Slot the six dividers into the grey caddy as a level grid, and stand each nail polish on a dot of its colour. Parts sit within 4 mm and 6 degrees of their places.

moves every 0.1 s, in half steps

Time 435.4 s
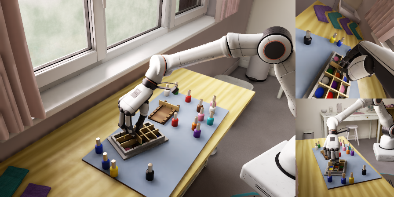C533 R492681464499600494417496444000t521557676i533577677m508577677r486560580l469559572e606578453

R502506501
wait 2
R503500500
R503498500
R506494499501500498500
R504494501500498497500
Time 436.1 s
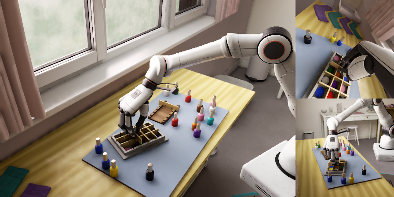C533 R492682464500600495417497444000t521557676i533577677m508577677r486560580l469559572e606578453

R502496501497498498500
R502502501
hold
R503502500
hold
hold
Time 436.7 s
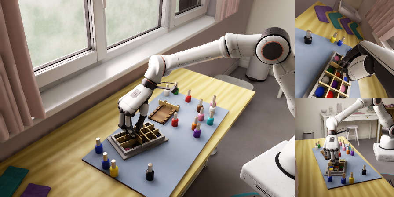C533 R492682464501600493418497443000t521557676i533577677m508577677r486560580l469559572e605579453

R503498500
hold
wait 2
Rt502513496i499492497m500494497r500501500
Rt501504499i500497499m500498499
Rt500499500i500501500m500501500r500499500
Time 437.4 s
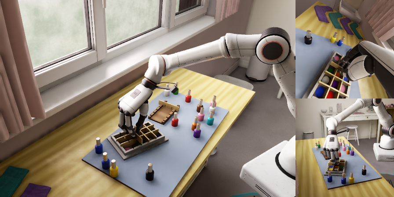C533 R492682464501600493418497443000t521556676i534577678m508577677r486561580l469559572e605579453

Rt500499500i499502500r500499500
Rt500499500i499502500m500502500
Rt500498500i500503500m500503500
Rt500498499i500502500
Rm500502500
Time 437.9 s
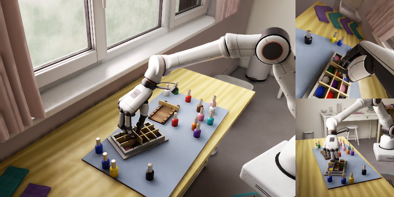C533 R492682464501600493418497444006t521553676i533580678m508580677r486560580l469559572e605579453

R501496498m500502501
R503488500
R504478501m500501500r500500501l500500501
R508470506504502501500t500499501i501501500r500499506l500498505
R511470508509502502500m500501500r500499505l500498504
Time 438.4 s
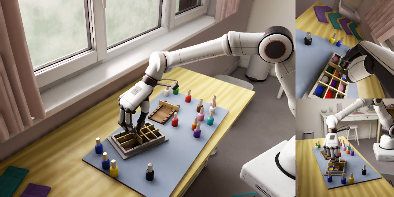C533 R493677465500600495417498444008t521552676i533581678m508582677r486559583l469558575e606578453

R514484508509500502500t500499501r500498510l501497507
R514504508509500502500i500501501l501500505
R508516506t501499500r499499506l500501504
R504516501r499500503l500500502
R503518500r500500502l500500502
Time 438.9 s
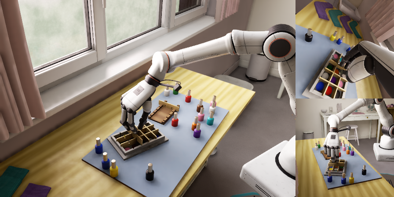C533 R494678466499600500417499444010t521551676i533581678m508582677r486557593l469557582e609576451

R504522501501500498500i500501500
R504526501i501502500l501500502
R507530500i501503500l501499501
Ri501504501
R509528502i501505502l501499501
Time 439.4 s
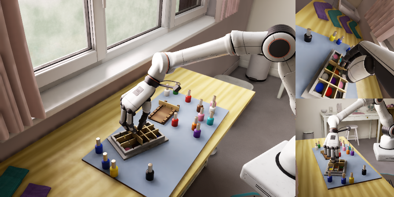C533 R494679466499600499417498445009t521550676i533579676m508582677r486557594l470556583e608576452

Ri501506503
hold
Ri501507503
R509532502i501507503
R507530500i501506502
Ri501507503
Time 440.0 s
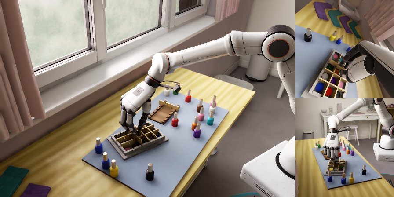C533 R494680466499600499417498445010t521550676i533581677m508582677r486557594l470556584e608576452

R509530502
hold
Ri502508503
hold
R507536500i502509502
R508538499
R510538500
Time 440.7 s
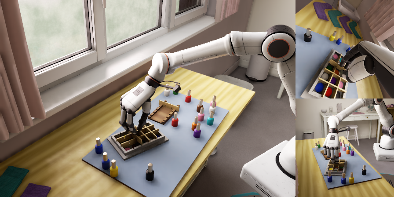C533 R493680466498600498417498445010t521550676i533581677m508582677r486557594l470556584e608577452

Ri502510503
Ri502510504
hold
R510538500i502511504
R510542500
R510546500
Ri502512503
hold
Ri502513504
hold
Ri502514504
R509544502
R509540502
R512538501i503515504
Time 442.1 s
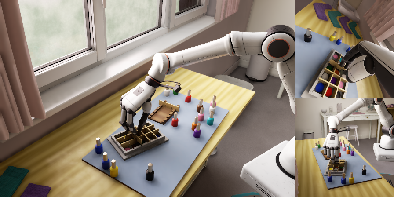C533 R494680466498600498417497445010t521550676i533581677m508582677r486557594l470556584e608577452

R512534501
R510532500
R508530499
hold
hold
R507516498
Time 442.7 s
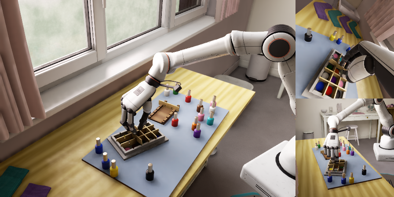C533 R494679467498600499417498445011t521550676i534584678m508582677r486557594l470556584e608576452

R508504496i502511503
R509490484498500496500
R510478470492500497500i500501500
R509476462488498499500i498491498
R513490457486498499500i498489497
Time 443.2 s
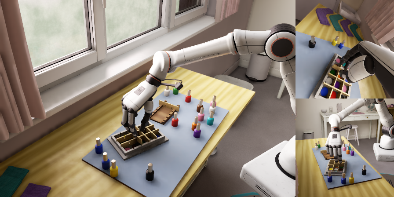C533 R496676460501600492417497444013t522550676i534588680m508582677r486557594l470556584e610575451

R509502464488500499500
R508504476491500498500
R504502488
hold
hold
hold
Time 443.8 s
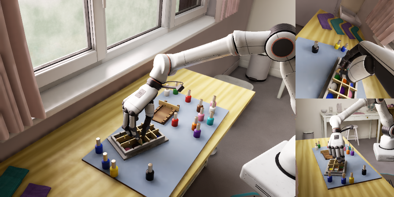C533 R497677455502599487417494444011t522550676i534583678m508582677r486557594l470556584e610575450

R503502500
R503506500
R503510500
R503510500
R503510500
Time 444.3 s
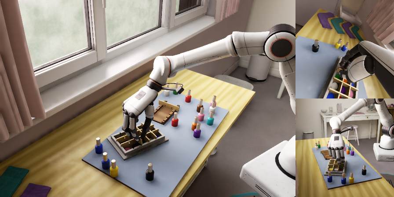C533 R497679455502599487417494444011t522550676i534583678m508582677r486557594l470556584e609575450

R503510500
R503510500
R503508500
R503506500
R503504500
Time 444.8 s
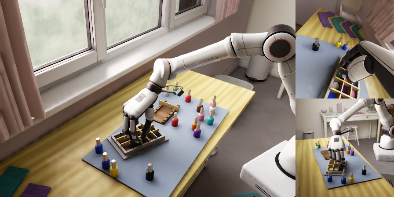C533 R497682455502599487417494444011t522550676i534583678m508582677r486557594l470556584e608576451

hold
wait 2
Rt500503500i500496500m501497500
Ri500495500m501496500
Rt500503500i500495500m500496500
Rt500503500i500495500m500496500
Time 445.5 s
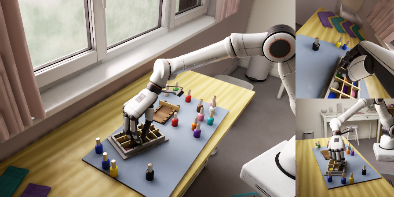C533 R498682455502599487417494444004t522553676i534578678m509579678r486557594l470556584e608576451

Rt500503500i500495500m500496500
Rt500501500m500495500
Rt500503499i499498499m500499499
Rt500508497i499496498m499498498r500501497l500500497
Rt501513496i498495497m499496497r500500496
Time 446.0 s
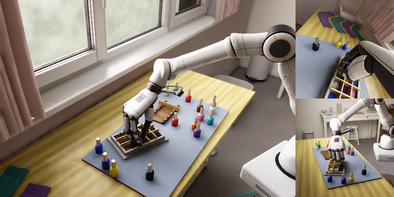C533 R497682455502599487417494444000t522554676i534576678m509577678r486557593l470556584e608576451

Rr500500496l501501496
Ri499494498m500495498r500500496l501501496
Ri499493498r500500496
Rr500500496l500501497
Rr499501496l500501497
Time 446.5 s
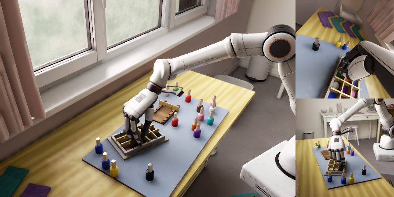C533 R498682455502599487417494444000t522556676i534576678m509576677r486557586l470557578e608576451

hold
Rr500501496l500501497
hold
Rr500501497l500501497
R501498498
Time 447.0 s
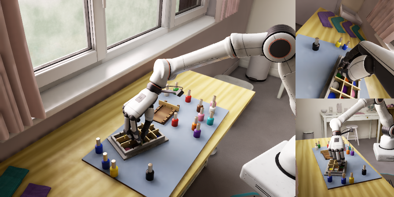C533 R498682455502599487417494444000t522555676i534576678m509576677r486558581l469559573e608576451

Rr499502498
R501500498502500501500
R502502497505500504500
R502504497506500505500
R504504498506500505500
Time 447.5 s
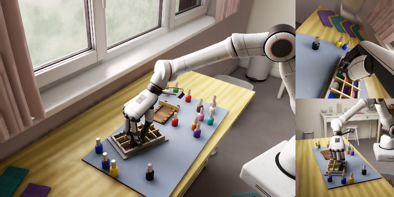C533 R497683455500599490417494444000t522555676i534576678m509576677r486560580l469559572e609575450

R503502500
hold
hold
Rt500507498i499496499m500497499
Rt500501500i500499500m500499500
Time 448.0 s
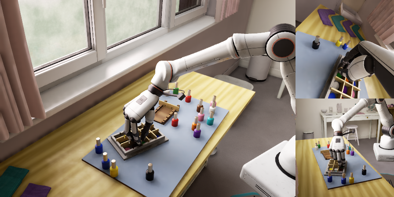C533 R497683455499600492417494444000t522555676i534576678m509576677r486560580l469559572e610575449

Rt500499500i500501500m500501500
Rt500499500i500501500m500502500
Rt500498500i500502500m500502500
Rt500498500i500503500m500503500
Rt500497500i500503500m500503500
